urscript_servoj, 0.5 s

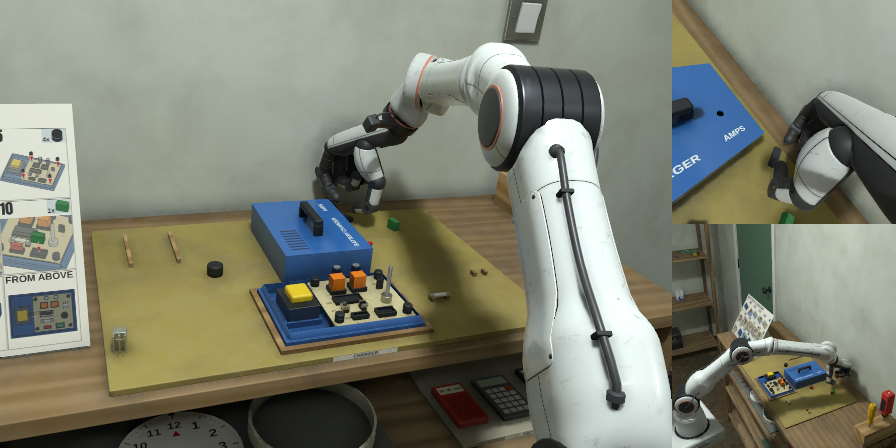R joints 26 43 60 13 58 -66, 798 -253 850, 0 0 -100, 98 19 0, 18, tips 24 39 155, 24 94 156, 9 62 105, -14 57 94, -30 55 85. Torso joints 346. Base. Camera -108 389 1310, 75 -52 -41, -53 -84 9
servoj([0.4570, 0.7570, 1.0408, 0.2295, 1.0160, -1.1564])
rq_move(222)
set_thumb([0.024, 0.039, 0.155])
set_index([0.024, 0.094, 0.156])
set_middle([0.009, 0.062, 0.105])
set_ring([-0.014, 0.057, 0.094])
set_little([-0.030, 0.055, 0.085])
set_torso([0.346])
set_base([0.000, 0.000, 0.0000])

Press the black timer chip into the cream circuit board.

servoj([0.4511, 0.7451, 1.0845, 0.2465, 0.9645, -1.1301])
rq_move(215)
set_thumb([0.024, 0.036, 0.155])
set_index([0.023, 0.096, 0.157])
set_middle([0.009, 0.062, 0.106])
